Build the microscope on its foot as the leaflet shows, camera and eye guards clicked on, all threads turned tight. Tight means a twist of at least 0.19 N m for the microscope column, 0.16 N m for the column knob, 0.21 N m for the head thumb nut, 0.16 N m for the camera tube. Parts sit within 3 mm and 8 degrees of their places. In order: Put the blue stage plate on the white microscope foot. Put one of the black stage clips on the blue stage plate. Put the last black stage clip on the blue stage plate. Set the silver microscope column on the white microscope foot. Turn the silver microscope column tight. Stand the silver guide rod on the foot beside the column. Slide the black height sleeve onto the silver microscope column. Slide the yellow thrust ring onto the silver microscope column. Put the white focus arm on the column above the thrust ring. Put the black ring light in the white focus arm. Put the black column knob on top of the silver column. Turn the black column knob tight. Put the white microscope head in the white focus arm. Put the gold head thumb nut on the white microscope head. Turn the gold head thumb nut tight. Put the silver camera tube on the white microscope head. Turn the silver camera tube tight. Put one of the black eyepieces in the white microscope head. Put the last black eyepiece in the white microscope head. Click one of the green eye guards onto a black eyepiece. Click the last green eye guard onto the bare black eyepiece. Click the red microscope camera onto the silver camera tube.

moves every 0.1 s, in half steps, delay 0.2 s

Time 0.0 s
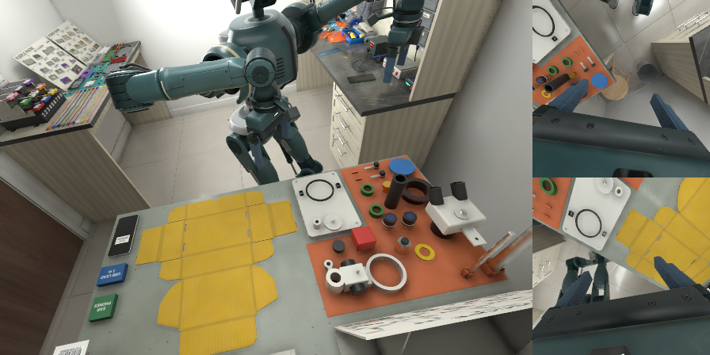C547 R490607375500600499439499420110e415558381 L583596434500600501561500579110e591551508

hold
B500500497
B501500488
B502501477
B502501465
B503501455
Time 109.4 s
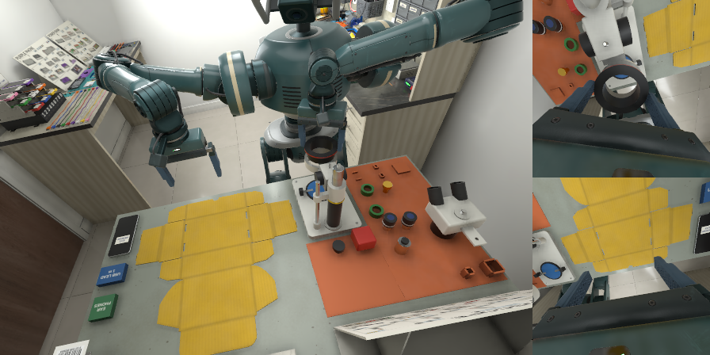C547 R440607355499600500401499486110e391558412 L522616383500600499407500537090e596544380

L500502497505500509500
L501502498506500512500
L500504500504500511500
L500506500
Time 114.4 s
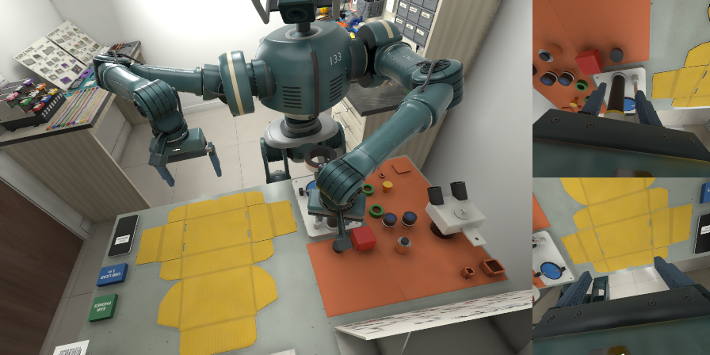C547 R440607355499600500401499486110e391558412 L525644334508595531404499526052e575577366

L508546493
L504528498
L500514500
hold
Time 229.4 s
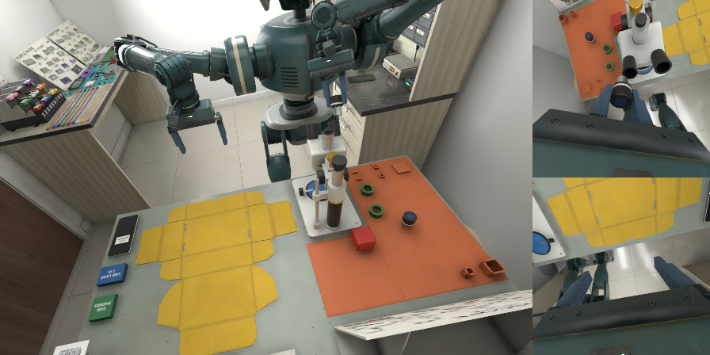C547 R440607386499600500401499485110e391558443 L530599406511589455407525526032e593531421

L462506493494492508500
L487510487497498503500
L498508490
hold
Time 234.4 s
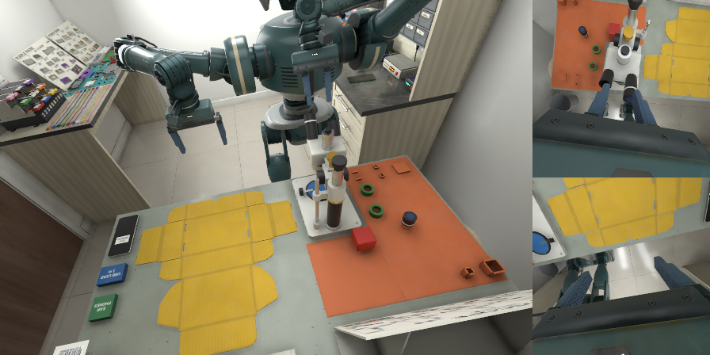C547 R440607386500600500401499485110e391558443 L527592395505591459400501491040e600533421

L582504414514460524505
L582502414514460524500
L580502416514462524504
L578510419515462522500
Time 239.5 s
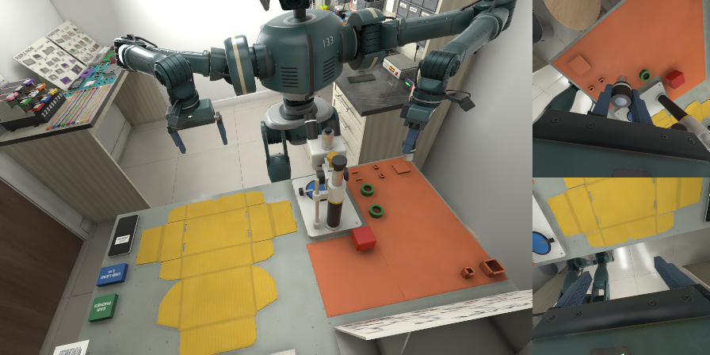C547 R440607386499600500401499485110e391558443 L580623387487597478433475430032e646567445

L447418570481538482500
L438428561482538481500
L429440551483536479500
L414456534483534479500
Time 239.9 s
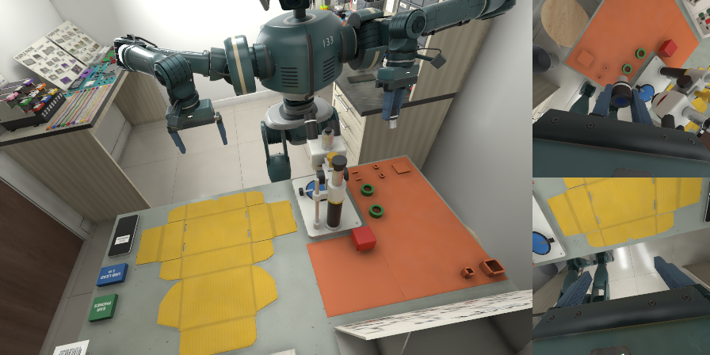C547 R440607386499600500401499485110e391558443 L568606402494594466413478455032e642556446

L400470522485534478500e406414435
L389486511486534476500e378414428
L386494501485532478500e368430435
L406500499488528483500e387454453
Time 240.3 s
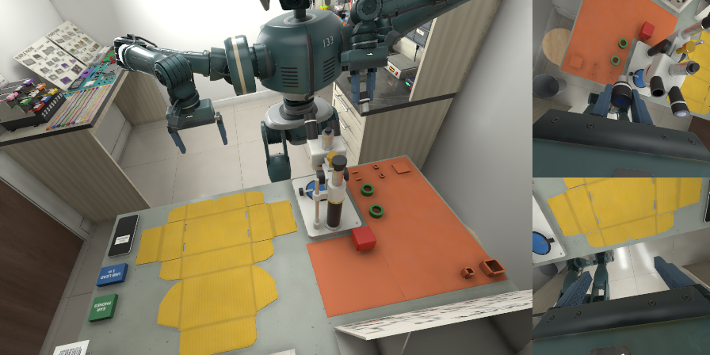C547 R440607386499600500401499485110e391558443 L548599407500590456402491481032e622538433

L433502497492520488500
L465506492495510493500
L489508488
L499506492
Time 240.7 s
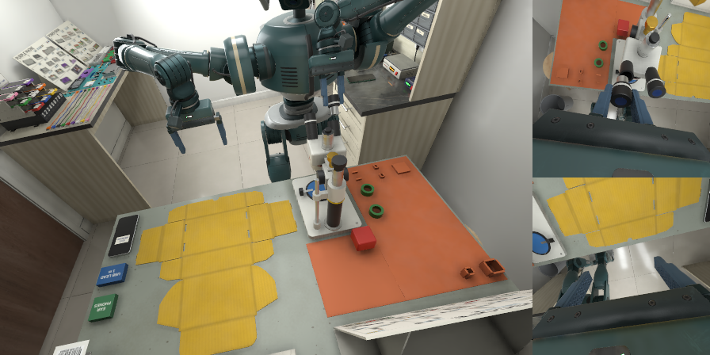C547 R440607386499600500401499485110e391558443 L533600406503586450400501496032e603531425

hold
hold
L501502498499506504500
L500506497499510507500
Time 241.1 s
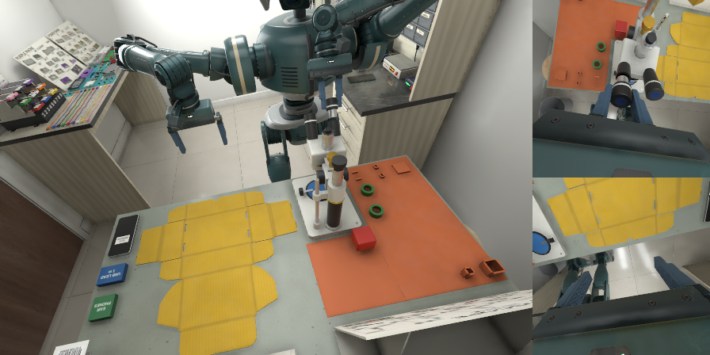C547 R440607386499600500401499485110e391558443 L533601405502586450400501496032e603532424

L503506497500510510500
L501506498500508510500
L500504497
L501504496
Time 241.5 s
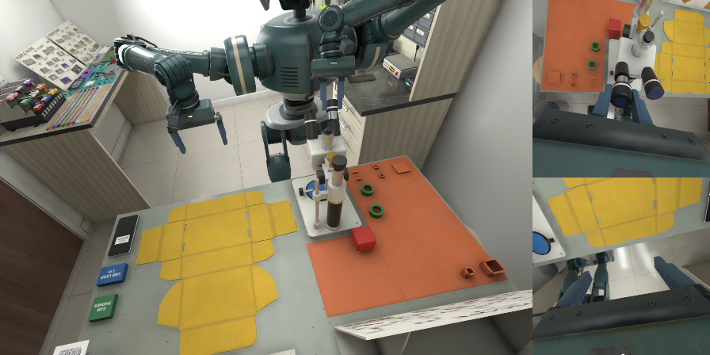C547 R440607386499600500401499485110e391558443 L533602404492586450400493504032e609535424

L501502496
L501500496
L501498496
L503498497
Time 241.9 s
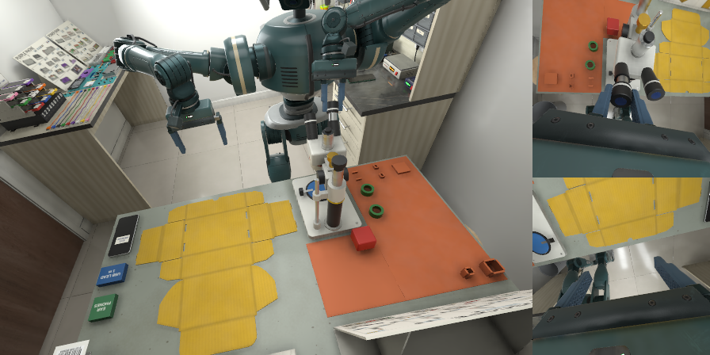C547 R440607386499600500401499485110e391558443 L533603404492586450400493504032e610536424

hold
L501502498
L500504497498498499500
L499504494499496494500
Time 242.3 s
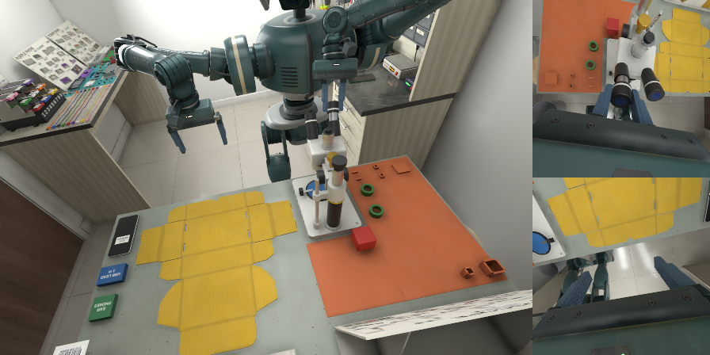C547 R440607386499600500401499485110e391558443 L533603404492586450400493504032e610536424

L497502495500492490500
L495502496500488490500
L497500497499492492500
L498500499
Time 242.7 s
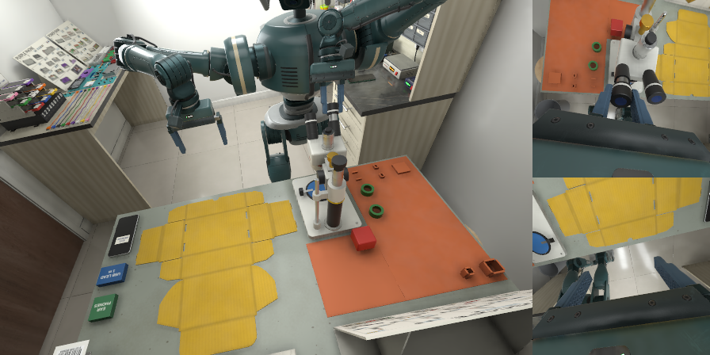C547 R440607386499600500401499485110e391558443 L533604403501587450400500497032e604534423

hold
hold
L499506494
L500510487
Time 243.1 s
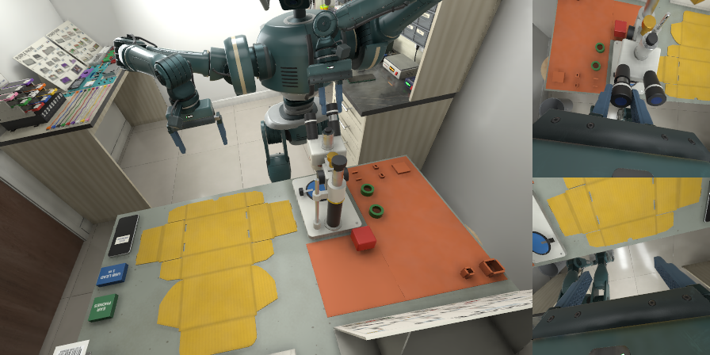C547 R440607386499600500401499485110e391558443 L533604403502586450400501497032e603533422

L500512487
L500508490
L499506492
L501506493
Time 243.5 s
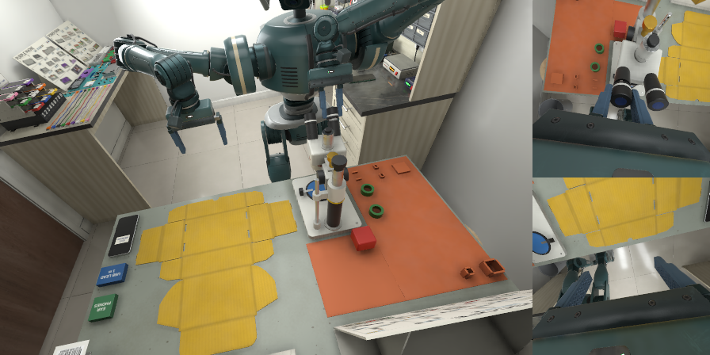C547 R440607386499600500401499485110e391558443 L533606400502586450400501497032e603535421

L499504494
hold
hold
L500500497500500500510
L500500497500500500509
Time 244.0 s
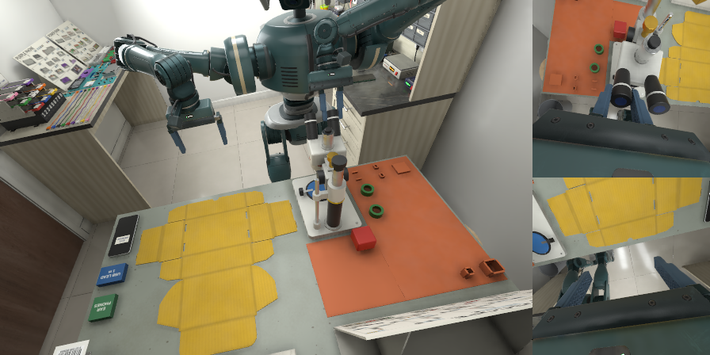C547 R440607386499600500401499485110e391558443 L533607399502586450400501497032e603535420

hold
hold
L500500503
hold
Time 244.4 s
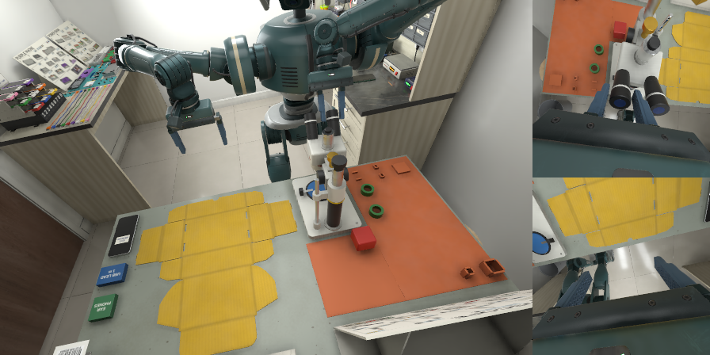C547 R440607386499600500401499485110e391558443 L533607399502586450400501497041e603535420

L500500500
hold
hold
L499482517
L501464531
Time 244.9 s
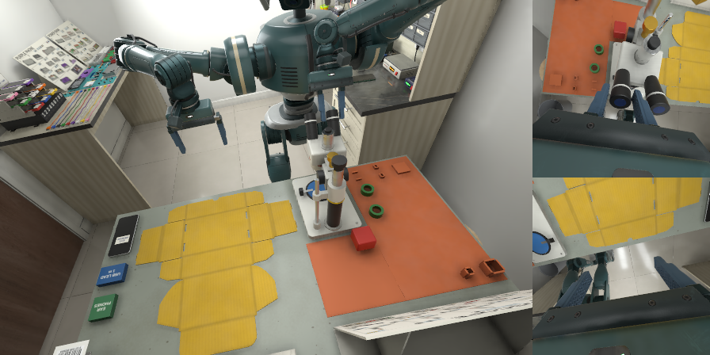C547 R440607386499600500401499485110e391558443 L533607399502586450400501497041e603535420

L512452523505494504500
L526450500511488509500
L548454462517482517500e573524528
L567466433524476522505
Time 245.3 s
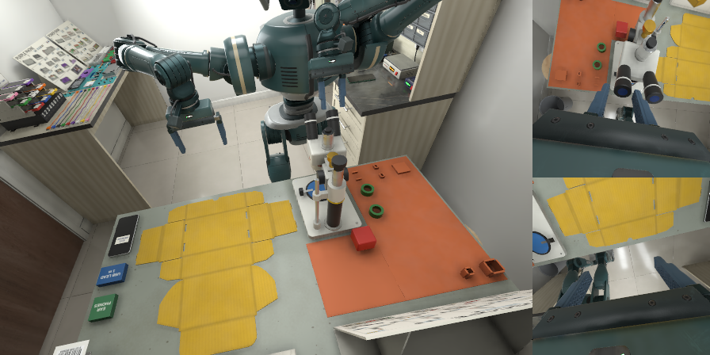C547 R440607386500600500401499485110e391558443 L535597403502588453400498492041e608534425

L574492424527472521500
L570522425526470518507
L552558444527470514500
L533590468528470513506
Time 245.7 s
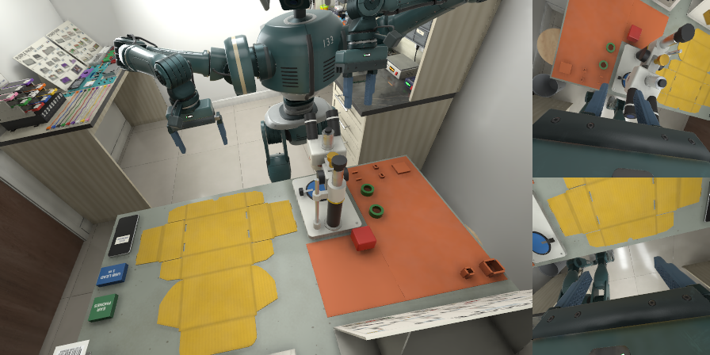C547 R440607386499600500401499485110e391558443 L550595388495595470405486471052e624545428

L521614481530468511500e510552475
L516622487528468510500e504554473
L512626492528468510500e504562473
L511626493530468511500e504566475
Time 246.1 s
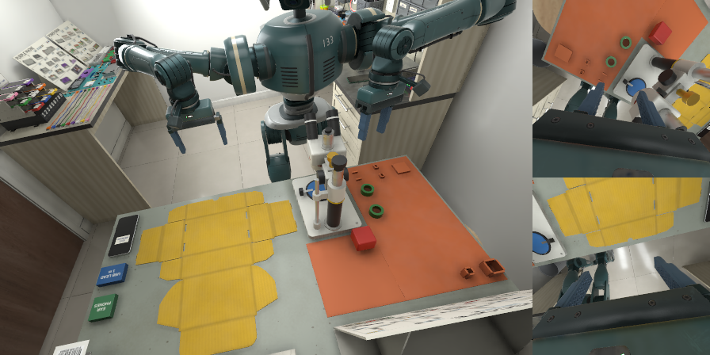C547 R440607386499600500401499485110e391558443 L555618382491599491416487447058e627557423

L510626490530468511500e499566476
L510620490528470510500
L508600493522476508500
L505576497516482505500
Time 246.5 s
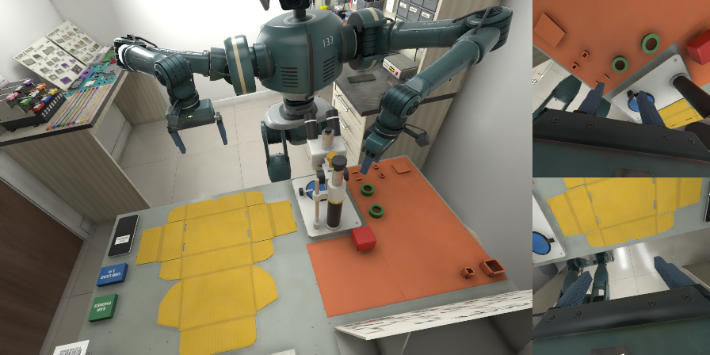C547 R440607386499600500401499485110e391558443 L558648381482598512434497425058e627572417

L504550498507490503500
L501528498502496501500
L501512498
hold
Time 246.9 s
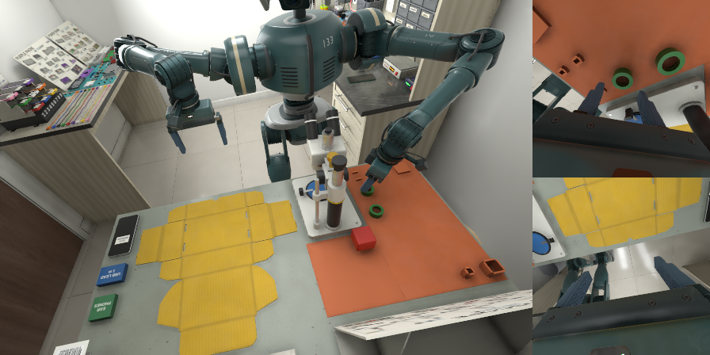C547 R440607386499600500401499485110e391558443 L558657380479596516440500420058e626579416

hold
hold
L500518500
L499536502
L499538502
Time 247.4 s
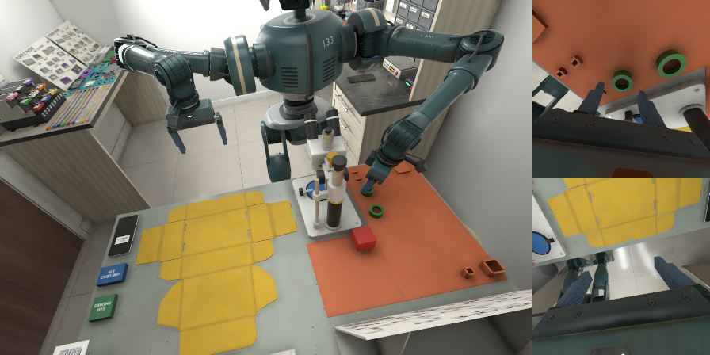C547 R440607386499600500401499485110e391558443 L559659380479597516440500420058e626580415

L500528500
L500514500
hold
hold
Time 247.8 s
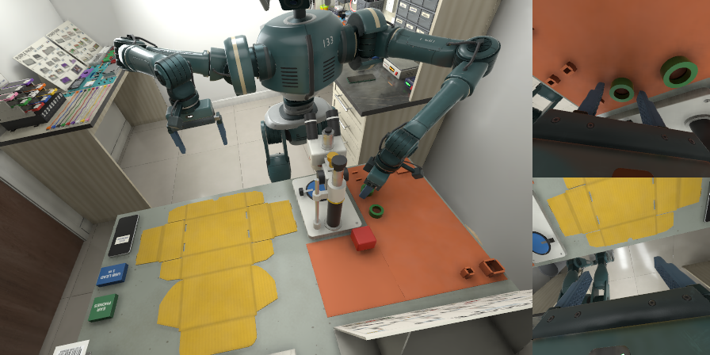C547 R440607386499600500401499485110e391558443 L558665381479597516440500420058e625583415

L500500500500500500460
L500500500500500500460
L500500500500500500460
L500500500500500500460
L500500500500500500460
